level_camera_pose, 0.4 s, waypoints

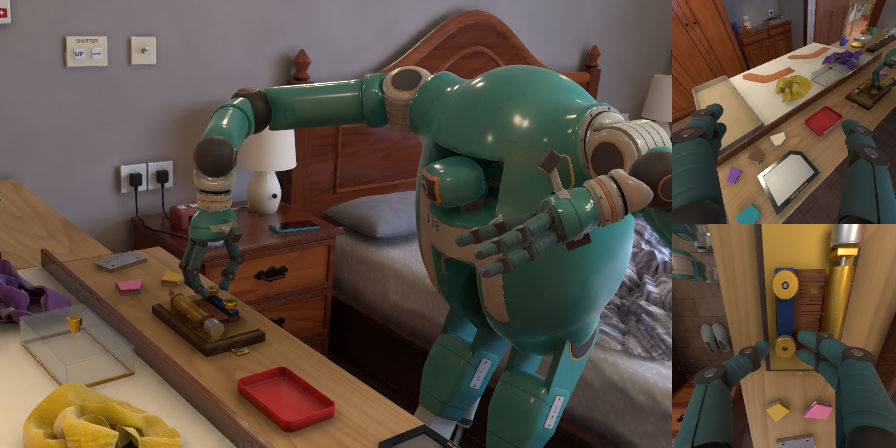R -184 565 1343, 0 100 -1, -76 -1 -65, 30, tips 0 -24 146, 12 23 147, -12 23 146. L 195 323 932, -91 41 -8, -1 17 99, 126, tips 0 75 145, 12 -74 147, -12 -74 147. Base. Camera 630, 2 31 95, 100 -7 0
R454641586500600499424499435030t500500500i500500500m500500500 L549581483409541492499517599126t500500500i500500500m500500500 B500500500

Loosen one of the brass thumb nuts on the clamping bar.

R454641585500600499403500525030i500501500
